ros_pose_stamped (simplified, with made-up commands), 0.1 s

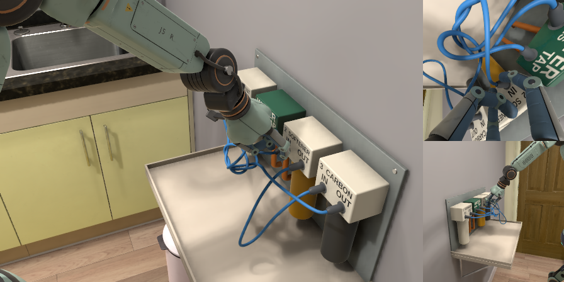R 558 147 1046, 53 6 -85, 84 10 53, 31, tips 0 28 99, 19 9 145, -19 10 145. Camera 270 -487 1564, 20 79 -58, 97 -26 -2
pose: {position: {x: 0.5581, y: 0.1473, z: 1.0457}, orientation: {x: 0.637, y: 0.719, z: 0.206, w: 0.187}}
gripper: {position: 0.0308}
thumb: {thumb_x: 0.0000, thumb_y: 0.0278, thumb_z: 0.0992}
index: {index_x: 0.0189, index_y: 0.0087, index_z: 0.1446}
middle: {middle_x: -0.0193, middle_y: 0.0095, middle_z: 0.1451}

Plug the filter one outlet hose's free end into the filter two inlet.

pose: {position: {x: 0.5581, y: 0.1473, z: 1.0458}, orientation: {x: 0.637, y: 0.719, z: 0.206, w: 0.187}}
gripper: {position: 0.0306}
thumb: {thumb_x: 0.0000, thumb_y: 0.0279, thumb_z: 0.1019}
index: {index_x: 0.0187, index_y: 0.0095, index_z: 0.1453}
middle: {middle_x: -0.0187, middle_y: 0.0101, middle_z: 0.1458}
